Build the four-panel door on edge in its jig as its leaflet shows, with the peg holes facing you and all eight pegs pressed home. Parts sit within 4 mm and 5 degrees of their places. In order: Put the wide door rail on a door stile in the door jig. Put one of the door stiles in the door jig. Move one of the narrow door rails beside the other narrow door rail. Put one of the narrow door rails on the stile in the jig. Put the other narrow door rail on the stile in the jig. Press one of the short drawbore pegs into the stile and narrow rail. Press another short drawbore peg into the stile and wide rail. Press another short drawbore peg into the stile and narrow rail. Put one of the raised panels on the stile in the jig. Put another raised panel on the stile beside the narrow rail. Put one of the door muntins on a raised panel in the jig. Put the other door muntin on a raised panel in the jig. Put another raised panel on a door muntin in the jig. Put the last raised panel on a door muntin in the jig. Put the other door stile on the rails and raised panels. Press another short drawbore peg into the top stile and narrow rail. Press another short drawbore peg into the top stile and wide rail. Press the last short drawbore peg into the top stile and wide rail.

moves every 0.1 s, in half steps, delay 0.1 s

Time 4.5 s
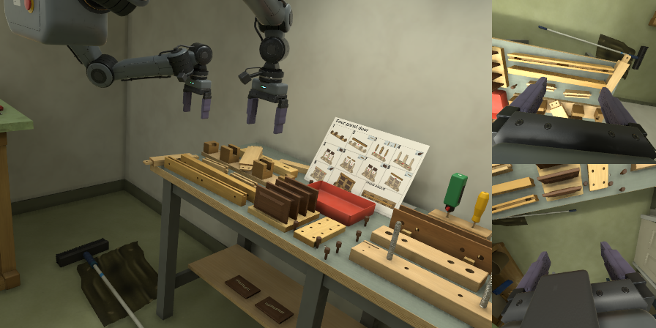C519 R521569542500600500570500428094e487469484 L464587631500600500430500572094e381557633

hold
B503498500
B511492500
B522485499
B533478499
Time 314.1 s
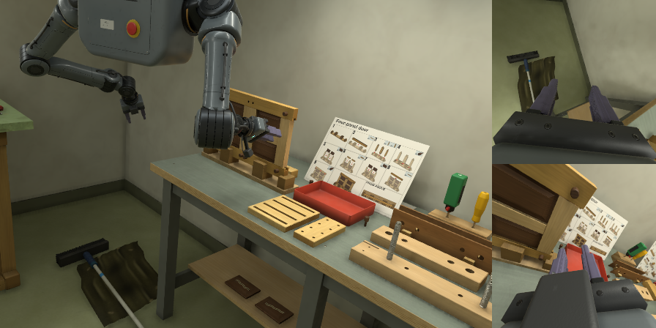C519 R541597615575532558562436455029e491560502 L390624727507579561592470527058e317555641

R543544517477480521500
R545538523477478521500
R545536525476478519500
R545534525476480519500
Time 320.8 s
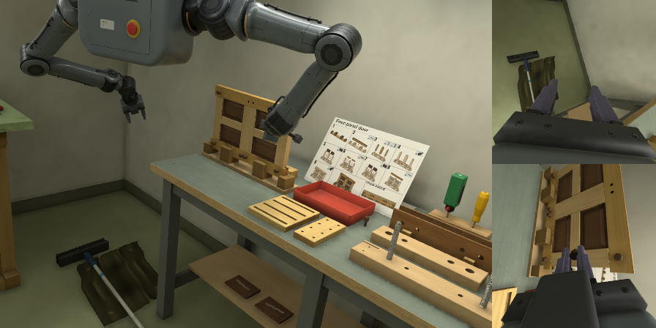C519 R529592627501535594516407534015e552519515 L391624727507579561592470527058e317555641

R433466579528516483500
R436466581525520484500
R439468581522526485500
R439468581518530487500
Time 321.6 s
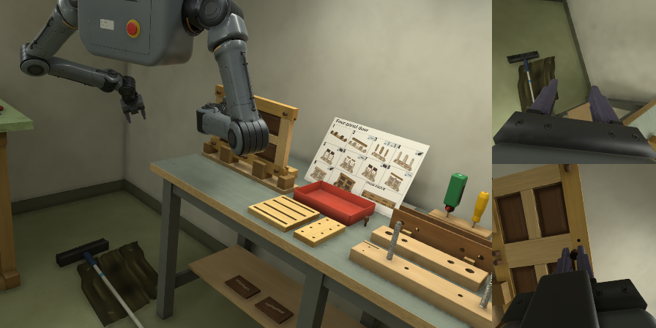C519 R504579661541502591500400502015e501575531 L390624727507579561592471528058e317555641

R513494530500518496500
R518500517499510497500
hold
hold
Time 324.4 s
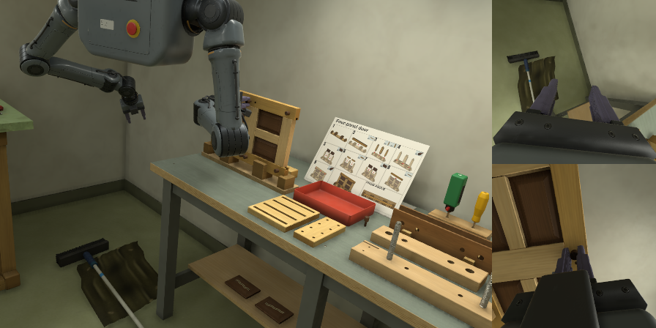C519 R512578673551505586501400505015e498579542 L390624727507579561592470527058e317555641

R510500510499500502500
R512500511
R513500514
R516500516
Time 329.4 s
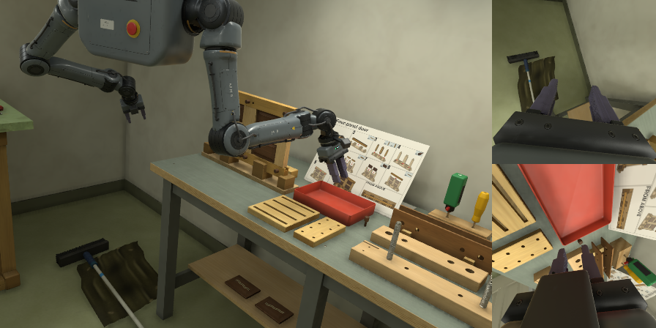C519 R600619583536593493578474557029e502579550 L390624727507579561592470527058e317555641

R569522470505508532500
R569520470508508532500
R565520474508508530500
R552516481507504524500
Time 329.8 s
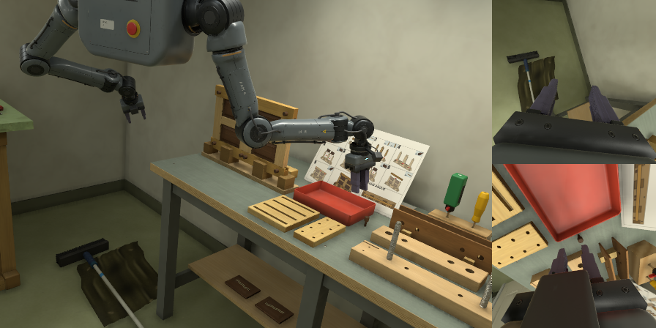C519 R615625576511599496586492550029e523571563 L390624727507579561592470527058e317555641

R535510487506502517500
R516506493502502508500
hold
R498502499500500500500
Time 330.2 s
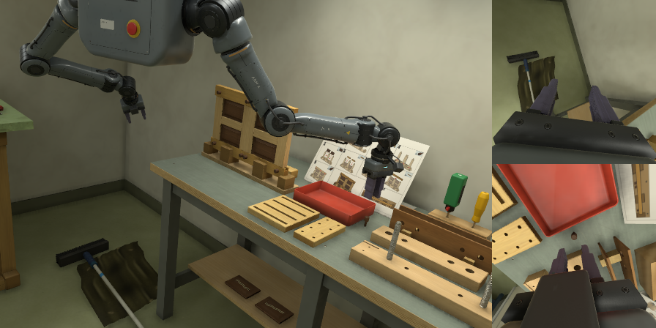C519 R622626573500600500587500549029e532566565 L391624727507579561592470527058e317555641

hold
R500504500
R502526501
R502552501
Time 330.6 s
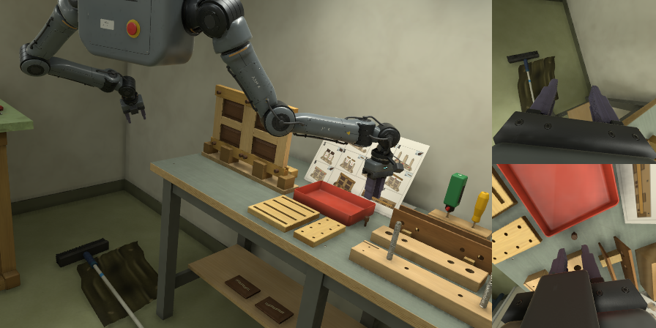C519 R621628573500600500587500549029e532565565 L390624727507579561592470527058e317555641

R501564498
R500564500e514488512
R502554501e516486513
R502542501
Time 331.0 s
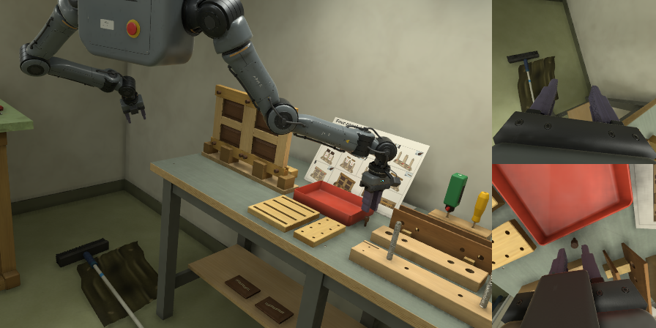C519 R622642574500600500587500549029e536563568 L390624727507579561592470527058e317556641

R501530498
R498522499
R499512502
hold
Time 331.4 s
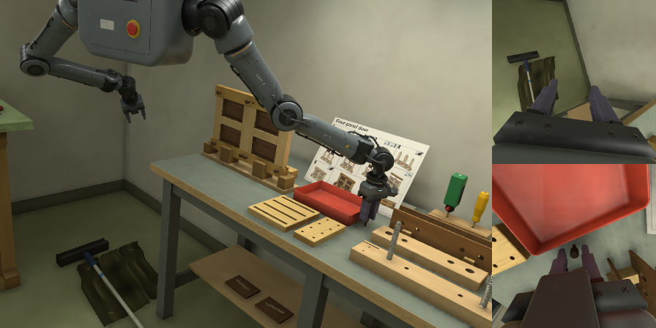C519 R621648573500600500587500549029e537561568 L390624727507579561592470527058e317556641

hold
R500500500500500500472
hold
hold
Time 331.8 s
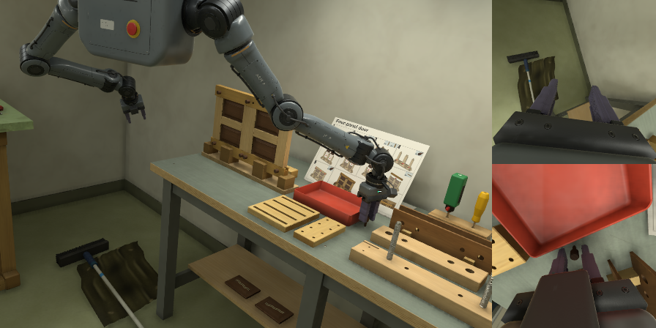C519 R622648574500600500587500549029e537561568 L390624727507579561592470527058e317556641

hold
hold
hold
hold
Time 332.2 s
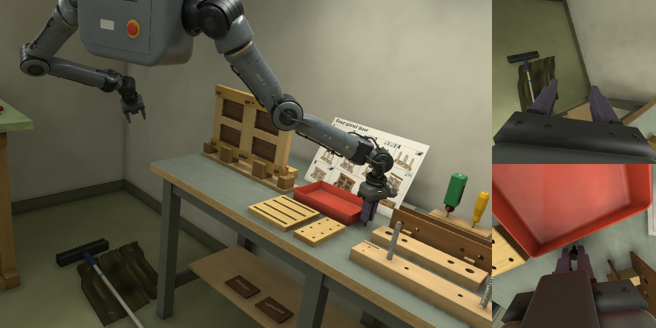C519 R622648574500600500587500549015e537561568 L390624727507579561592470527058e317556641

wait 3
R500492500
R500484500499500497500
R498478499495500493500
R494474499491500488500
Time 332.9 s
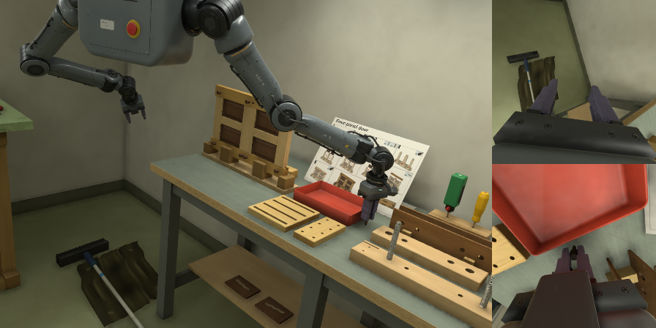C519 R622645574502600499587499549015e534564567 L391624727507579561592470527058e317556641

R487466502486498481500
R479458504482496474500
R470454508483496470500
R466454511484494468500
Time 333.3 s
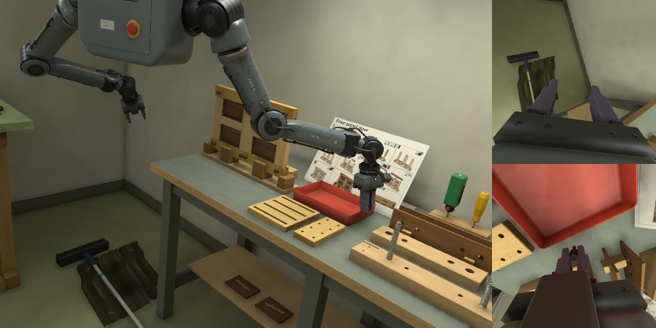C519 R618637574519598488585490551015e519574561 L390624727507579561592471527058e317556641

R463454514486492467500
R460454514489492466500e447514427
R457454515492490466500e460504420
R456454517492486466500e474494412
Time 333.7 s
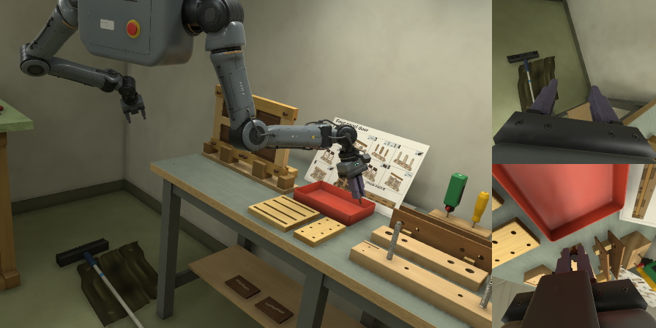C519 R610626577543588481578474557015e507577545 L390624727507579561592471528058e317555641

R455452519494484465500e485484412
R456452521499484465500
R453452522501482466500
R451452523504482468500
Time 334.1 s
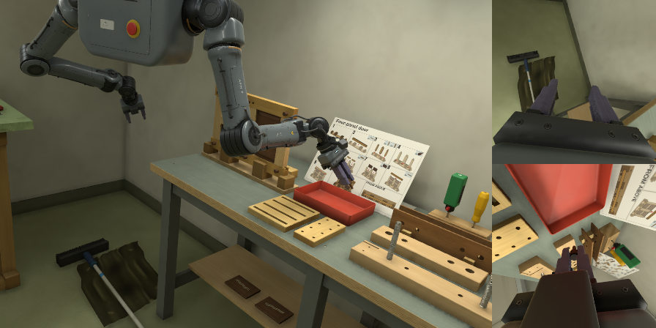C519 R600616582567573485561457567015e505572526 L390624727507579561592470527058e317556641

R451450523508480470500
R450450525509480471500
R446448527512478470500
R447448530516478472500
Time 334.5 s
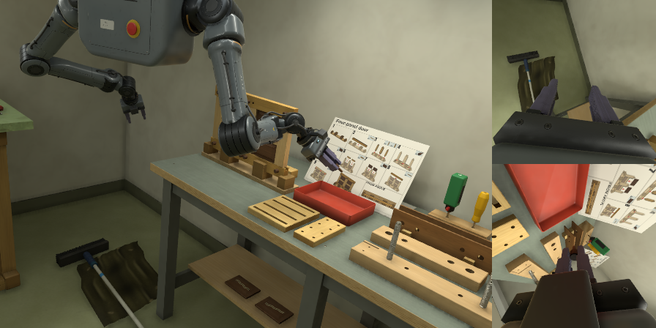C519 R588604588583556501539441571015e501568515 L390624727507579561592470527058e317556641

R446450532518476476500
R443452532521476479500
R441454536524476481500
R439456539526476482500
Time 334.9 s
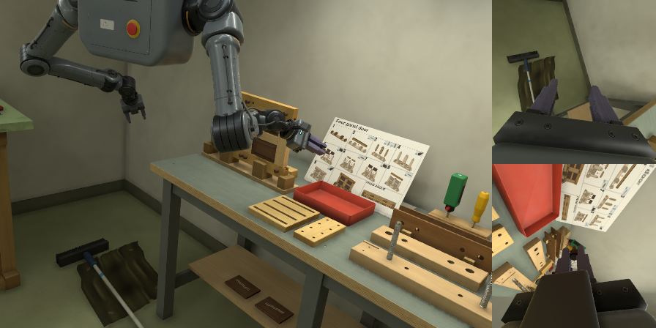C519 R575593595589540523516427566015e497562505 L390624727507579561592470527058e317556641

R439458539528476486500
R438460541528478491500
R439464544531478494500
R437466547532480495500
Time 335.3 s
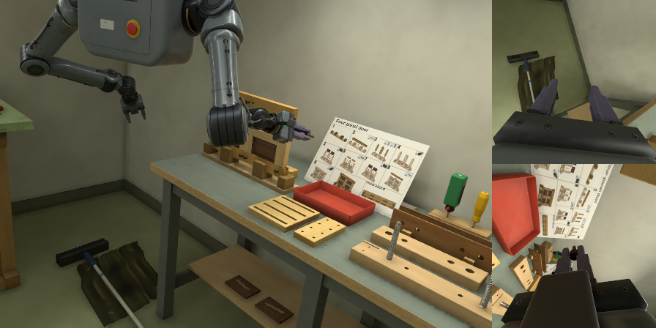C519 R561584604586524544499413550015e494557499 L390624727507579561592470527058e317556641

R437470547532482500500
R437474547533482502500e499500502
R439478548534482505500
R441482552535484508500
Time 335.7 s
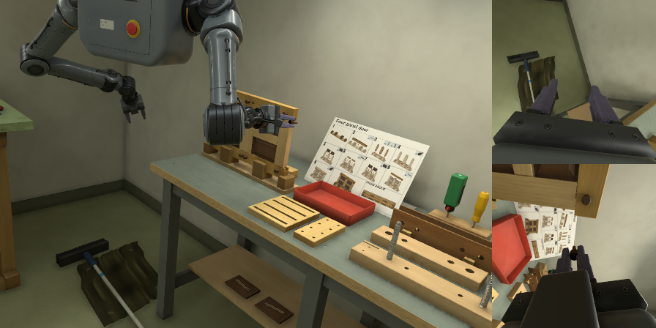C519 R547578614579511561494404526015e493558500 L390624727507579561592471527058e317555641

R440486554533488511500
R441490556532490513500
R440496563522492510500
R435502571513496505500
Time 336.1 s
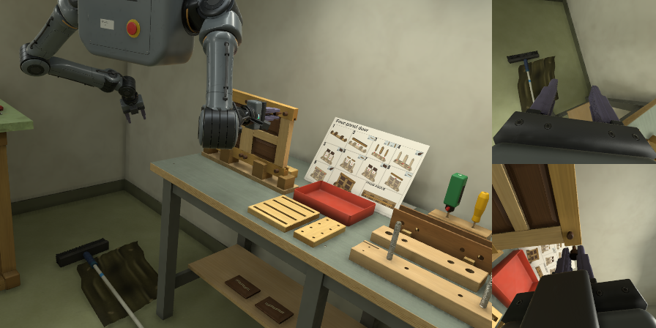C519 R534575627573501569501400501015e486565507 L390624727507579561592471527058e317555641

R431506578
R427508581502498501500
R432506581
R442506580
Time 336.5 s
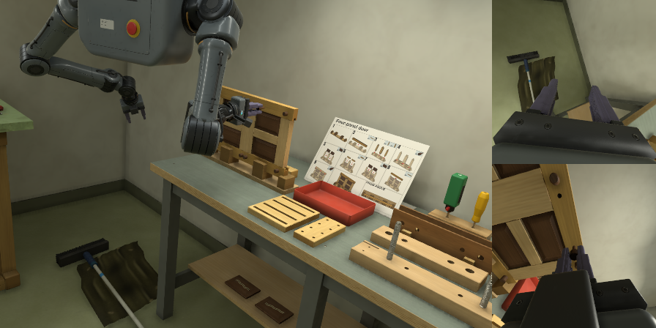C519 R519576644572499570502400497015e474574524 L390624727507579561592471527058e317555641

R457506572
R474504559
R492504543
R503502531
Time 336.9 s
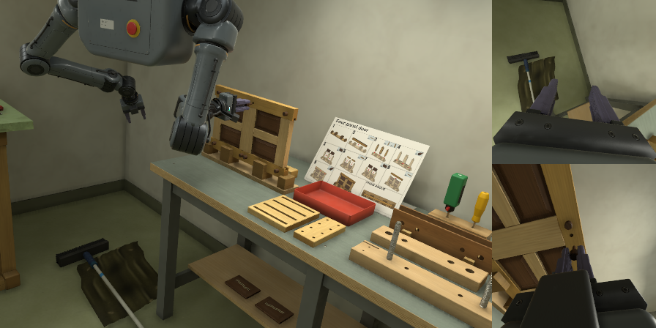C519 R511577659572500570502400497015e468578538 L390624727507579561592471527058e317555641

R505502516
hold
hold
hold
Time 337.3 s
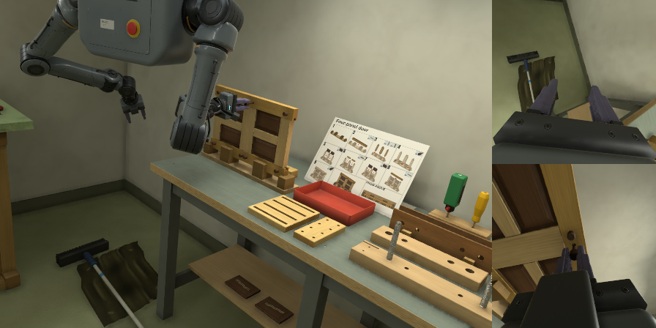C519 R512578663571500570502400497015e468579540 L390624727507579561592470527058e317555641

hold
R503500504
R506500506
R508500507
R508500507
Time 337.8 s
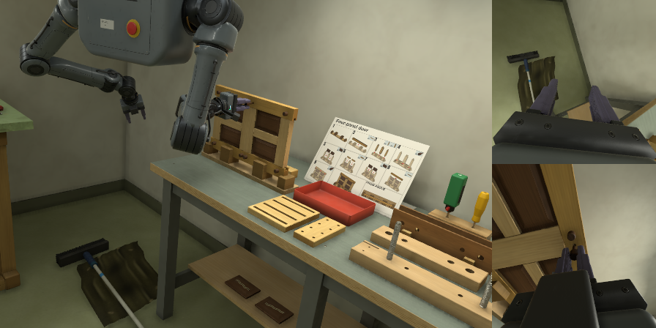C519 R512578663571500570502400497015e469579541 L390624727507579561592470527058e317555641

R507498508
R507498508500502500500
R506500506
R506500506
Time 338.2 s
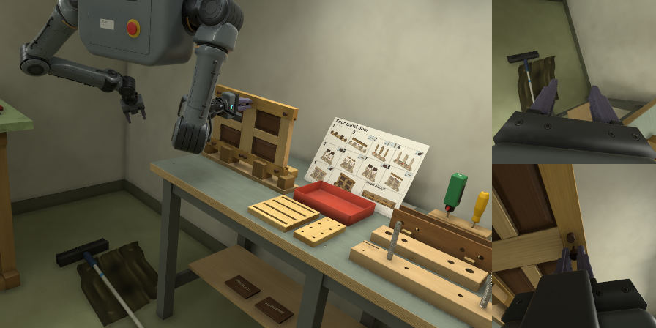C519 R514578665572500569502400497015e469579543 L390624727507579561592470527058e317555641

R506500506
R506500506
R506500506
R508500507
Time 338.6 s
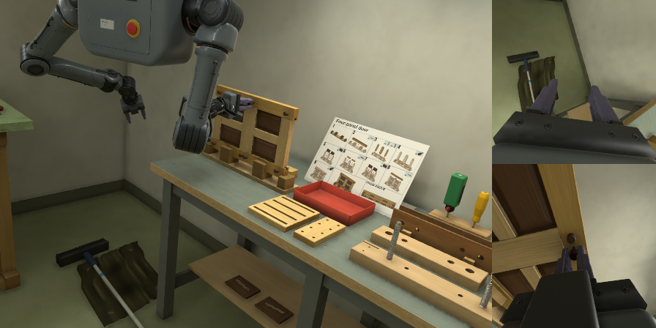C519 R515578666572500569502400497015e470580544 L390624727507579561592470527058e317555641

R508500507
R508500507
hold
hold
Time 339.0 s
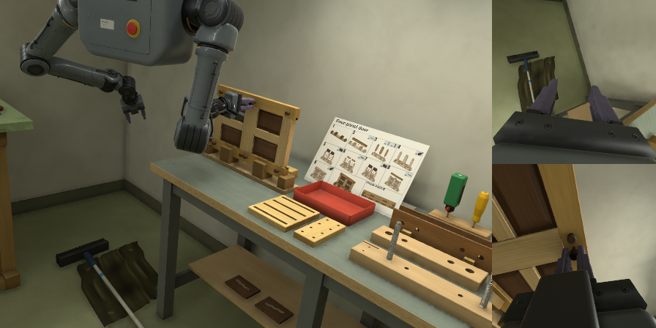C519 R517578668572500569502400497015e470580545 L390624727507579561592470527058e317555641

hold
R503500502499500502500
R506500506495500504500
R507498508494500506500
R509500509494500506500
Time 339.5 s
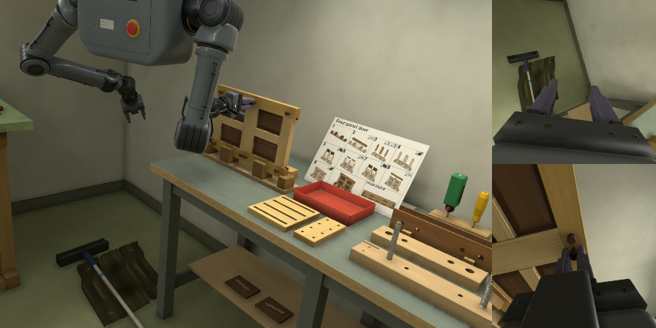C519 R517578668572502569504400499015e470580546 L390624727507579561592471527058e317555641

R510500510
R510500510
R512500511
R513500514
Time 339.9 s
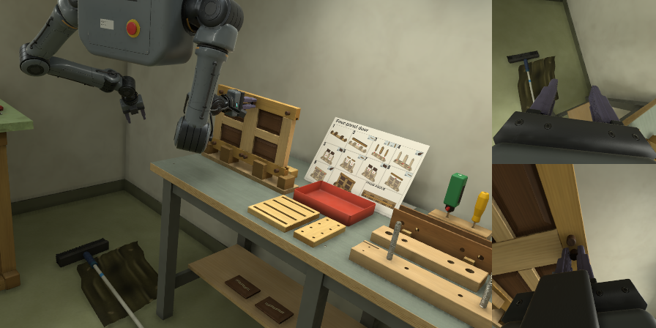C519 R518577669572505569506400501015e470580547 L390624726507579561592471527058e317555641

R515502515
R515502515
R515502515
R518502517
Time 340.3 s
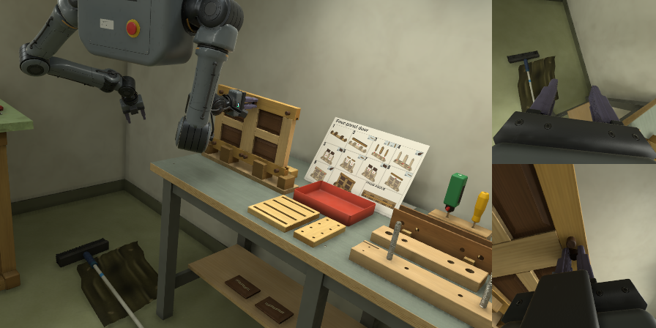C519 R520578670572505569506400501015e471581549 L390624726507579561592471527058e317555641

R520502518
R503498504500500500500
hold
hold
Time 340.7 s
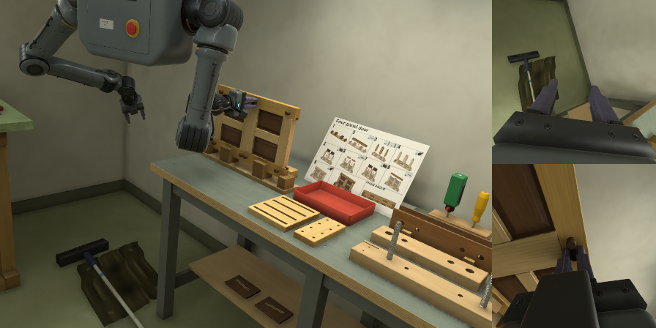C519 R520578671572505569506400501015e471581549 L390624727507579561592470527058e317555641

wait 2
R504500505
hold
R500500500501500498500
R494502494504500497500
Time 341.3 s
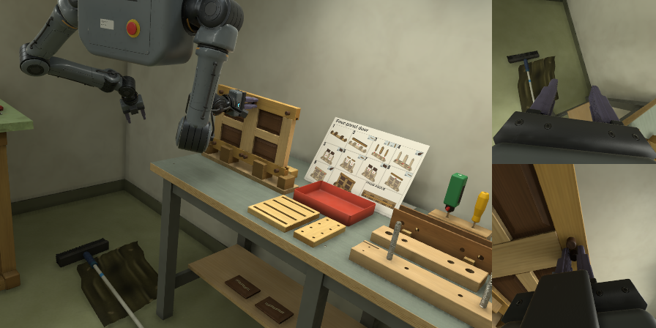C519 R520578671572504569505400501015e471581548 L390624727507579561592470527058e317555641

R490502490505500496500
R489502487505500496500
R493502492
hold
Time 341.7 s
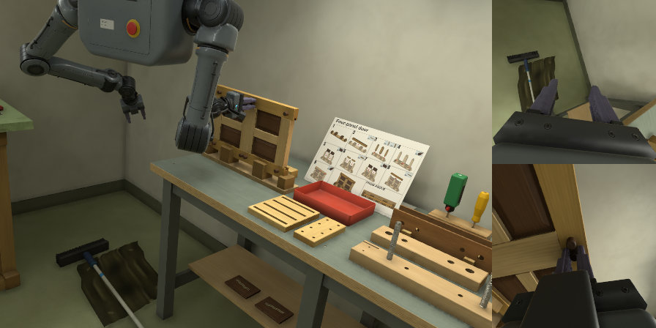C519 R518578669572500570503400497015e471580546 L390624727507579561592470527058e317555641

R500500500
hold
R500500500500500500514
R503500502
hold
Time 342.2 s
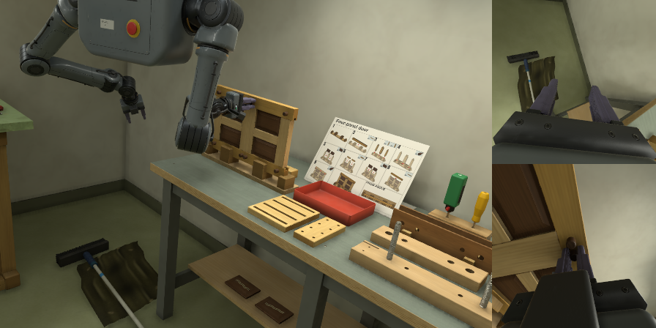C519 R518578669572500570503400497015e471580546 L390624727507579561592470527058e317555641

R490500490
R472500473
R459496459
R456490455
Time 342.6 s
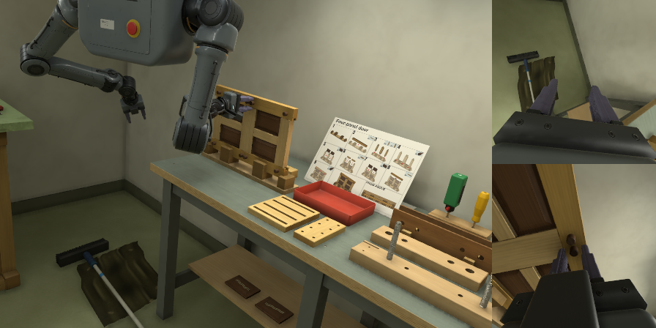C519 R512577663572500570503400498029e468579541 L390624727507579561592471527058e317555641

R451480452
R445474446
R450472449
R459476459
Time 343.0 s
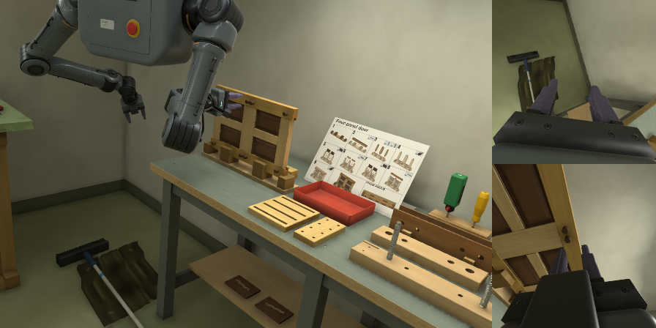C519 R501572652572501570503400498029e463575530 L390624727507579561592471527058e317555641

R476484477
hold
hold
hold
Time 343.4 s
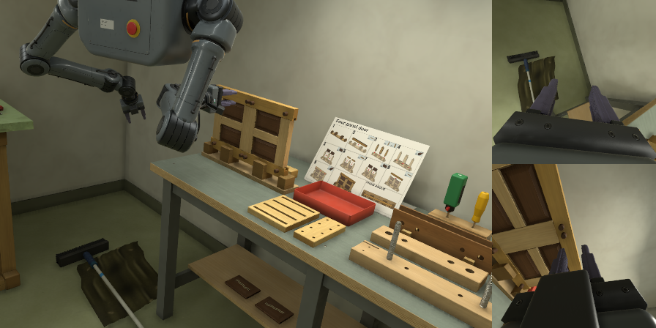C519 R498570649572500570503400498029e461573528 L390624727507579561592470527058e317555641

hold
hold
R500500500
hold
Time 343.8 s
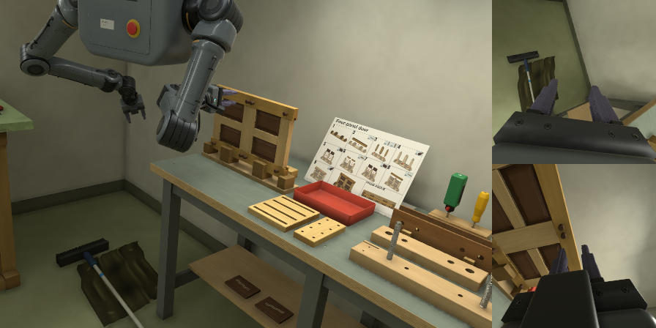C519 R498570649572500570503400497029e461574528 L390624727507579561592470527058e317555641

hold
hold
hold
hold
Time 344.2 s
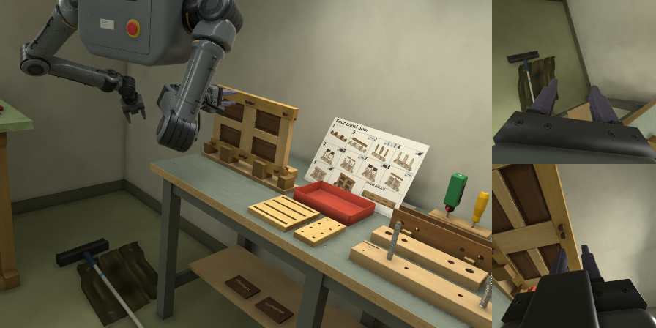C519 R498570649572500570503400497029e461573528 L390624727507579561592470527058e317555641

done
